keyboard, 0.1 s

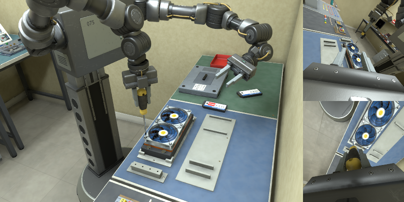R -66 483 756, 0 100 -1, 96 0 29, 33. L 247 481 872, -82 27 -51, -57 -28 77, 46. Base. Camera 717, -4 54 84, 100 7 0

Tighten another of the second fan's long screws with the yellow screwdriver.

R> q2 x33
